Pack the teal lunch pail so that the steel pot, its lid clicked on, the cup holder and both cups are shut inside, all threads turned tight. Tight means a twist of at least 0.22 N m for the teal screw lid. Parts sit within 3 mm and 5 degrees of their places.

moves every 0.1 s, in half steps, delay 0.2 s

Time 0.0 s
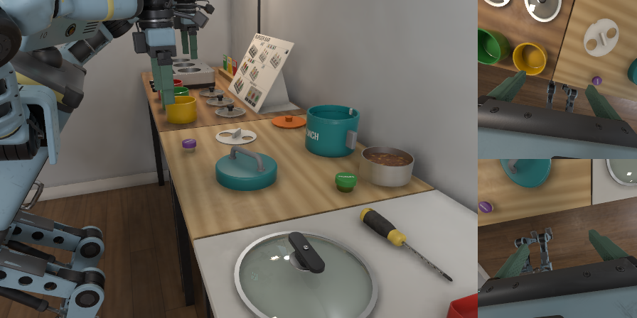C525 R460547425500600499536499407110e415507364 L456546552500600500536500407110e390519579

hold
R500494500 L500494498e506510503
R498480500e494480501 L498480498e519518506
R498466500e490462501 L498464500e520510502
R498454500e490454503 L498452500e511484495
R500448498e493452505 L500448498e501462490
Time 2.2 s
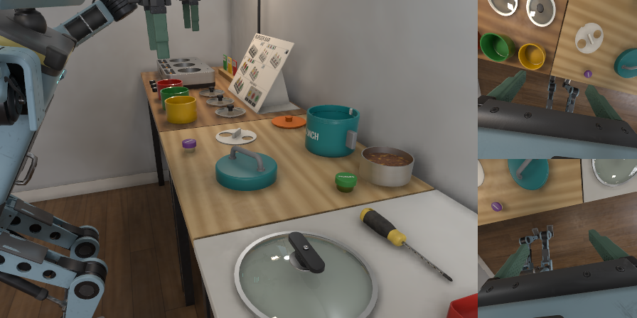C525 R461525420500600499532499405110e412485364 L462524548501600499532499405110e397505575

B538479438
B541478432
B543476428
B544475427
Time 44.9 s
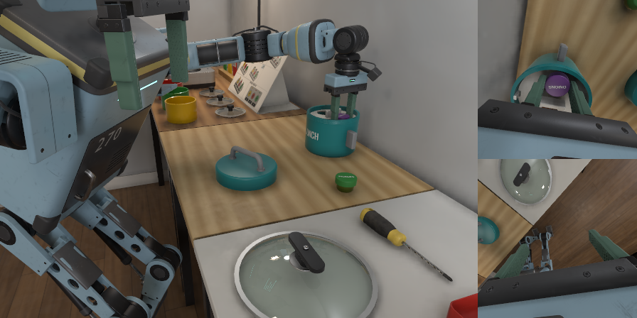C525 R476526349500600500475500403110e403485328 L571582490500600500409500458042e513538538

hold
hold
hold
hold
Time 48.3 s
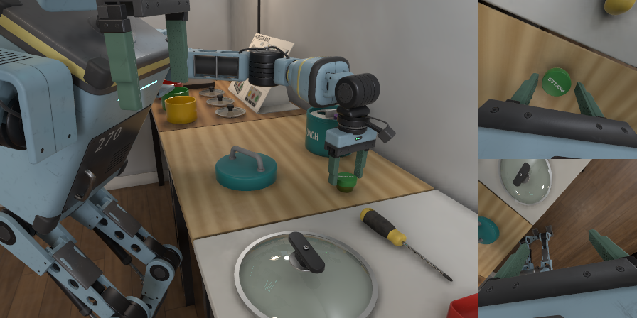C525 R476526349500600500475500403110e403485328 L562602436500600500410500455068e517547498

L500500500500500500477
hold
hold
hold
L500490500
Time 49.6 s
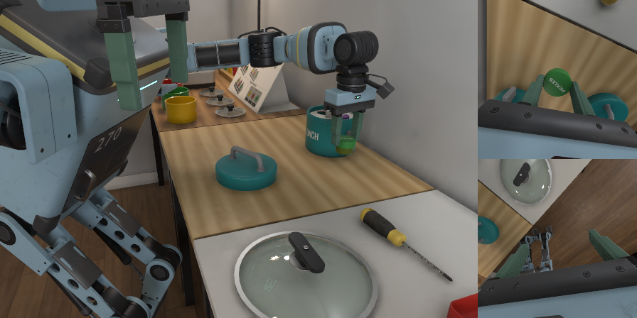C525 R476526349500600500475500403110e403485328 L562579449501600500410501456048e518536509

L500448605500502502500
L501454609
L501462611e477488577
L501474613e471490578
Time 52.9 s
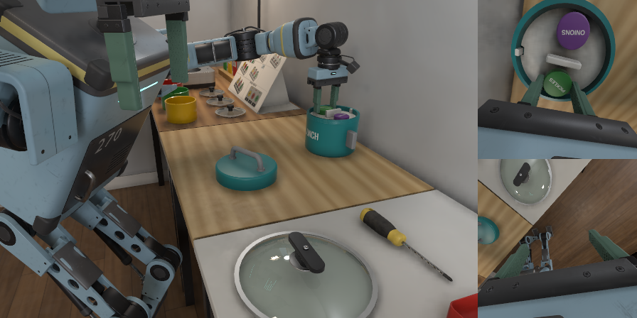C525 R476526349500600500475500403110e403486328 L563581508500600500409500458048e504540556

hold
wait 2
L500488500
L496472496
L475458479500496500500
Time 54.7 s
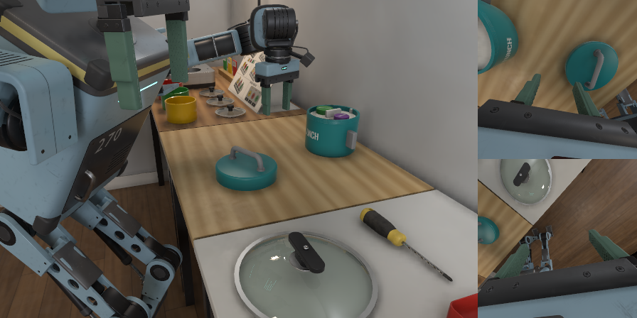C525 R476526349500600500475500403110e403485328 L521571472501600500423501437060e509533545

L437538445500490500500e520506445
L462540466e512512466
L484534488
L496520498
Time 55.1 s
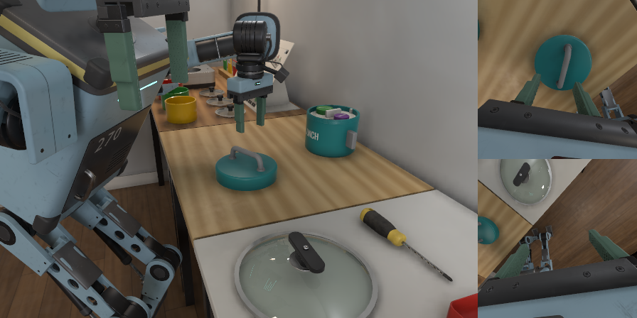C525 R476526349499600500475500403110e403485328 L504578457501600501428501430060e514533532

L500506500
hold
hold
L502514500498498500486
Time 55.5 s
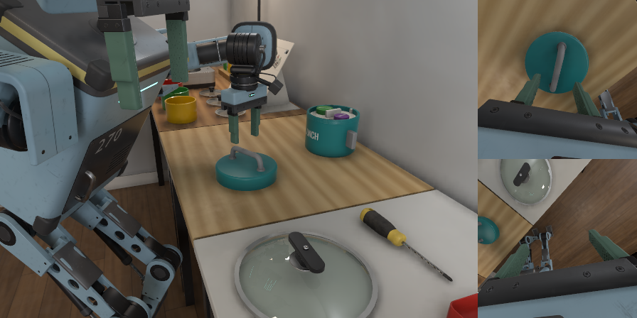C525 R476526349500600500475500403110e403486328 L502582456501600500429501430060e515535531

L504528500
L504540500500498500500
L502544500
L500538500500498500500
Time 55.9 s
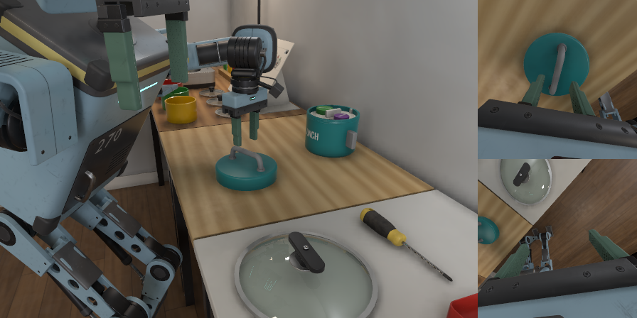C525 R476526349500600500475500403110e403486328 L503585455500600500429500429046e515537531

L500526500
L500512500
hold
L500500500
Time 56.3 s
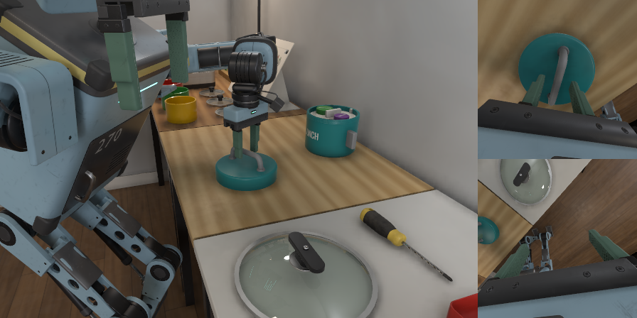C525 R476526349500600500475500403110e403486328 L503593455500600500430500428046e515541531

hold
L500500500500500500460
L500500500500500500460
L500500500500500500460
L500500500500500500469
hold
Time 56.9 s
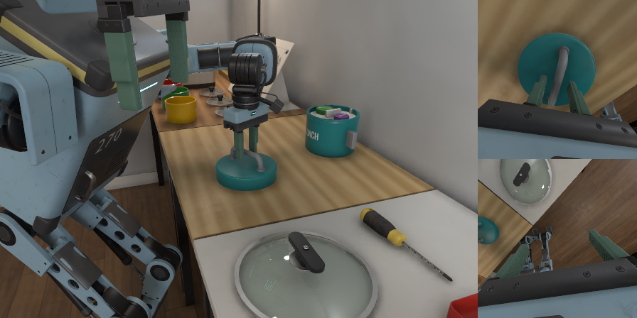C525 R476526349500600500475500403110e403486328 L503594455500600500430500428031e515542531

hold
L500498500
L502484502500496500500
L507464505500486500500
L520440516500462500500e492464517
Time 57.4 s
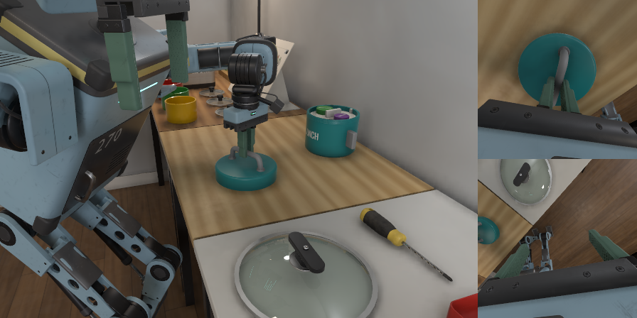C525 R476526349500600500475500403110e403486328 L503594455500600500430500428013e515542531

L535422526500440500500e487452528
Re502500500 L546422533500426500500e484454532
L548430535500418500500e482462534
L549440537502416500500e483468528
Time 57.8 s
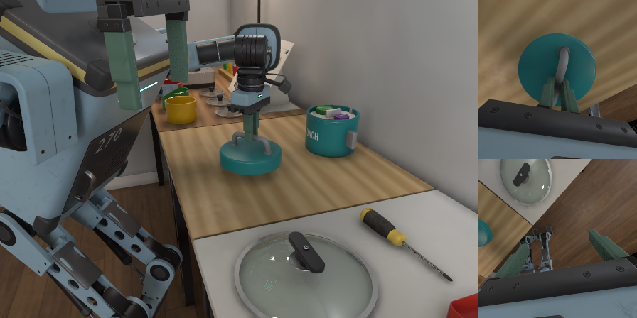C525 R476526349500600500475500403110e403486328 L507582459500600500452500412013e513534535

L549446537502416500500e485474524
L548450535500416500500e483474526
L549454537500416500500
L553456538502416498500
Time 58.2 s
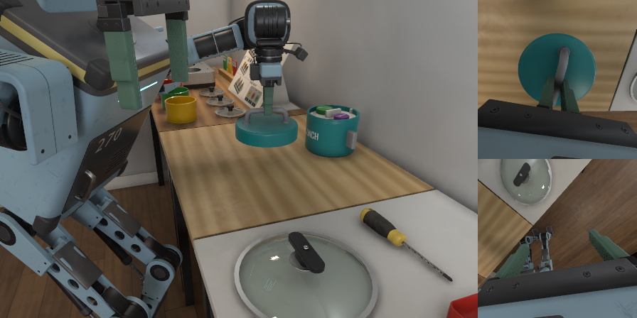C525 R476526349500600500475500403110e403485328 L518568467500600500515500401013e510527542

L555460540502416498500
L557462544500416500500
L564468549500416500500e487484514
L569486552502422498500e489490513
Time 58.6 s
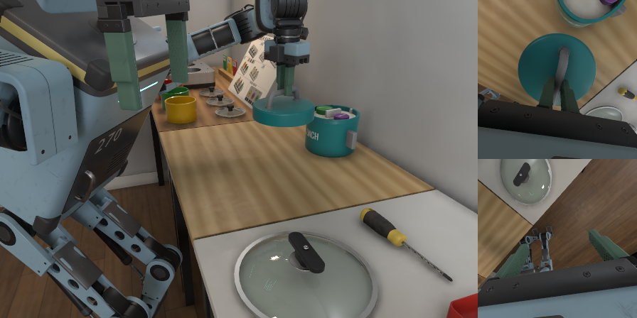C525 R476526349500600500475500403110e403486328 L529558475500600500572500430013e507523546

L568504550502430498500e493498511
L551520538500448500500
L529526521500470500500
L511518509502488498500
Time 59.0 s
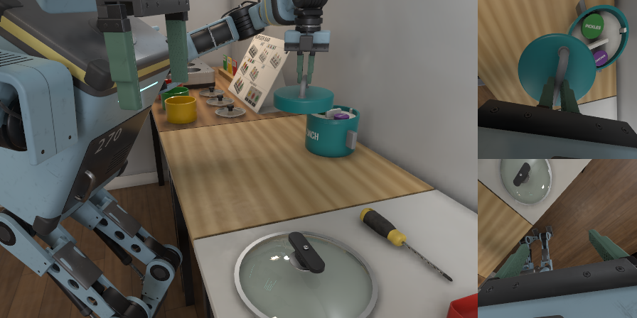C525 R476526349500600500475500403110e403486328 L544554486500600500599500483013e504521548

L502506502
hold
hold
L513500507498486500500
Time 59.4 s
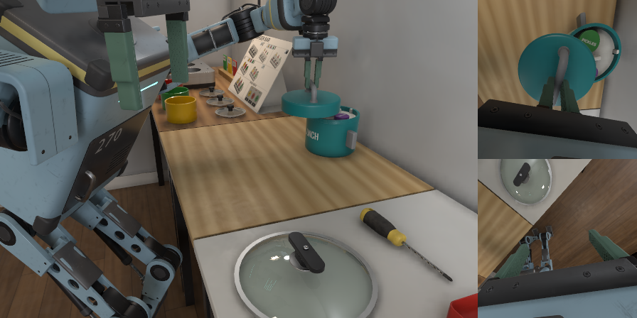C525 R476526349500600500475500403110e403486328 L548558489501600500600499497013e504523550

L528500515498468500500
L539502522500448500500
L543502523502434500500
L532502516502448500500
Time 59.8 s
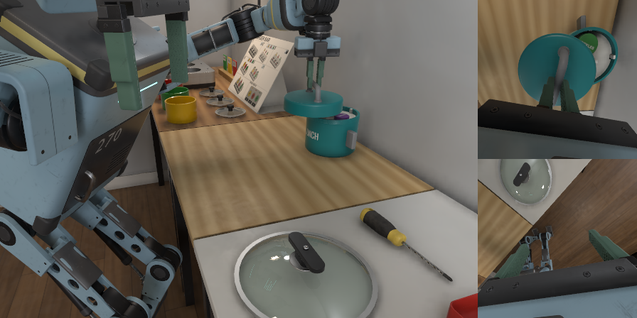C525 R476526349500600500475500403110e403486328 L551558491500600499600500509013e505523549

L517500510500472500500
L511500507500482498500
L511500505500484498500e500494498
L508500503500486500500e496480496
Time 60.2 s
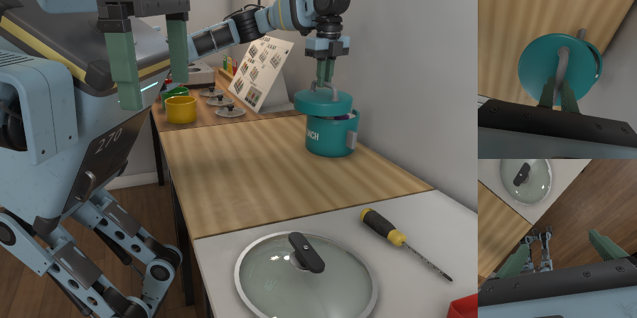C525 R477526349500600500475500403110e403486328 L558559494500600500590500545013e506523548

L508500503500486500500e491466495
L508500501500486500500e484442488
L509498505500484500500e480426480
L509498509500484500500e478434480
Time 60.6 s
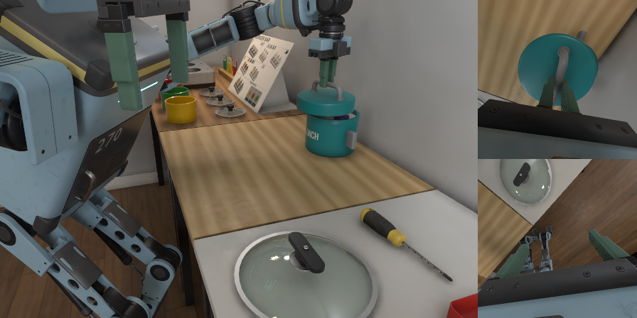C525 R477526349500600500475500403110e403486328 L560559495500600500583500555013e505519547

L511498511500484498500e484450480
L522508514502478500500e488454467
L535520520500468500500e494456452
L530522517500474498500e500474464
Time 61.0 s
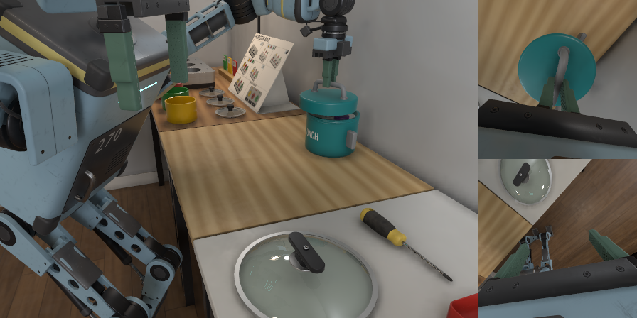C525 R476526349500600500475500403110e403486328 L562559496500600500576500565013e501506543

L513520509e500492486
L500518504e502500498
L498518502e504502498
L498514500
